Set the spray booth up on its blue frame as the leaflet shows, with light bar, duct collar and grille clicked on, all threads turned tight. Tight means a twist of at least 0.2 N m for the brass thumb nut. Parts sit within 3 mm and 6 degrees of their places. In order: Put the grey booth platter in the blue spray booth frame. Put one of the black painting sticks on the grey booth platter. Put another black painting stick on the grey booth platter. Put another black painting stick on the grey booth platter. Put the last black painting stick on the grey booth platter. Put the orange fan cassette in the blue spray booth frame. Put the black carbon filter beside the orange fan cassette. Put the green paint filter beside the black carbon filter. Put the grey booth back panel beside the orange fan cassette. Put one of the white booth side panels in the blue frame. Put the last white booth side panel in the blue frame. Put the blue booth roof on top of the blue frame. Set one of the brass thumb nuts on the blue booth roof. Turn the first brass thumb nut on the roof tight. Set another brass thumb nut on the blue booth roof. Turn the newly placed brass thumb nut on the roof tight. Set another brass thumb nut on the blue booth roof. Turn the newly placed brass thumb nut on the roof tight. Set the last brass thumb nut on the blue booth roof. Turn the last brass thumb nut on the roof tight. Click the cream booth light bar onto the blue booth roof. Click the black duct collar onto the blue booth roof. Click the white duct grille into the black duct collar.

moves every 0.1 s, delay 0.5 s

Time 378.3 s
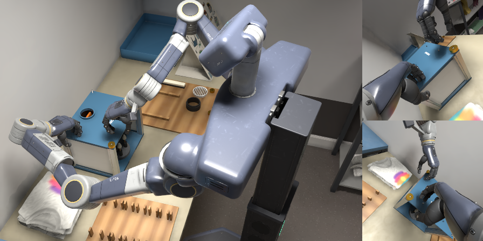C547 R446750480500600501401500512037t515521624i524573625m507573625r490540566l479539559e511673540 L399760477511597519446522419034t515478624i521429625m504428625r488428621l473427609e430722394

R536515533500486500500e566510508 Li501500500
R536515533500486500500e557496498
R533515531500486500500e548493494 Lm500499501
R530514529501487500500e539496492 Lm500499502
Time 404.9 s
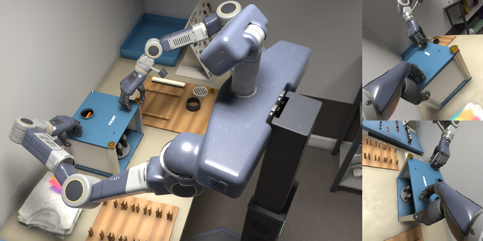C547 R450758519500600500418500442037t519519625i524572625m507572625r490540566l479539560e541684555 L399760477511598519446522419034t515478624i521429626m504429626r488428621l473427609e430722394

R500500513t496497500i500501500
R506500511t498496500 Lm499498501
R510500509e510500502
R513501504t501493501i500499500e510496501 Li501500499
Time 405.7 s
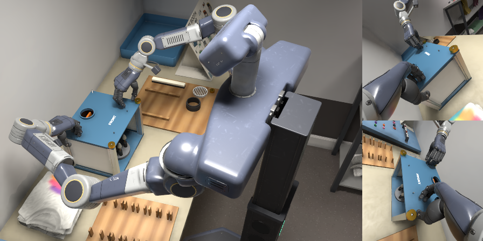C547 R446758526500600500418500443031t513526624i524573625m507572625r490540566l479539560e540688555 L399760477511597519446522419034t515478624i520429626m504428625r488428621l473427609e430722394

Rt507504500 Li500499501
Rt503505500
Rt501505499
Rt500506499 Lm500498502
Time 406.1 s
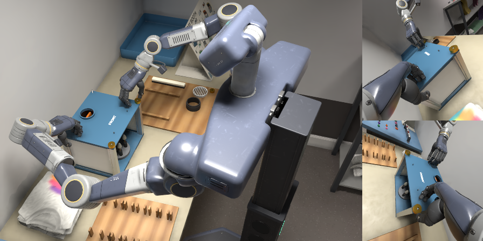C547 R452758524500600500418500442040t512516625i524572625m507572625r490540566l479539560e544686555 L400760477511598519446522419034t515478624i521429625m504429625r488428621l473427609e430722394

R502499499t500507499
R506499499t499507499
R506499500500498500500t499507499 Lm501498502
R503500502500495500500t498504499
R501501505500491500500t498499500
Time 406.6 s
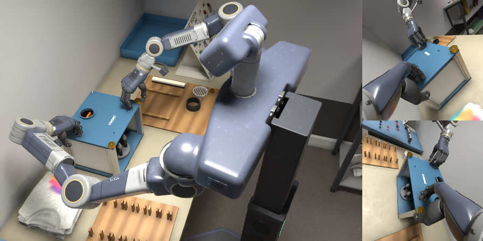C547 R452758523500600500418500443039t518517625i524572625m507572625r490540566l479539560e545686555 L399760477511598519446522419034t515478624i521429625m504428625r488428621l473427609e430722394

R499501507500487500500
R498501506500485500500t499497501e489513500 Lm500499502
R499500503500484500500e487509499
R500499501500484500500t500499500
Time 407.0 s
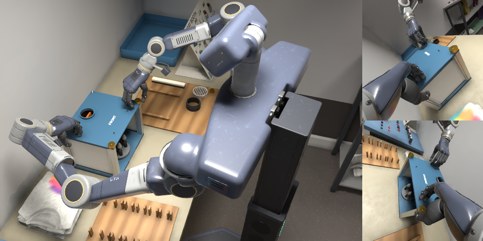C547 R454758523500600500420500441032t517524624i524572625m507572625r490540566l479539560e547687556 L399760477511597519446522419034t515478624i521428626m504428625r488428621l473427609e430722394

R501500500500485500500
R500500500500487500500
R500500500500489500500 Li500501500
R500500499500492500500
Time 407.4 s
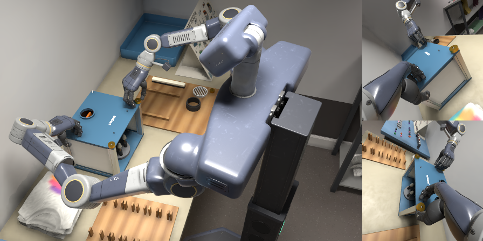C547 R454758526500600500433500426034t515522624i524572625m507572625r490540566l479539560e543692556 L399760477511598519446522419034t515478624i521428626m504429625r488428621l473427609e430722394

R500500499500495499500e492498498
R500500499500497499500 Lm499498502
hold
hold
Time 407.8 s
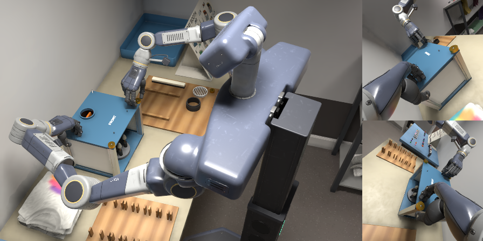C547 R454758526499600500451500413035t515522624i524572625m507572625r490540566l479539560e539696555 L399760477511597519446522419034t515478624i521428626m504429625r488428621l473427609e430723394

hold
Li500500499
hold
hold
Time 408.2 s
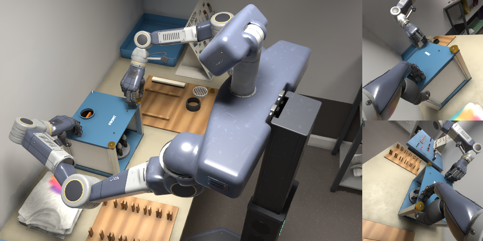C547 R454759526500600500457500410035t515522624i524572625m507572625r490540566l479539560e537695555 L399760477511598519446522419034t515478624i521429626m504429625r488428621l473427609e430722394

Lm500498501
hold
R501500500500499500500 Li500500501
hold
Rt500508500i500492500m500491500
Rt500505499i500498499m500497499 Lm500499502
Rt502521494i499490497m499490496r500500498l500501498
Rt500503500i500496500m500495500r499500500l500501500
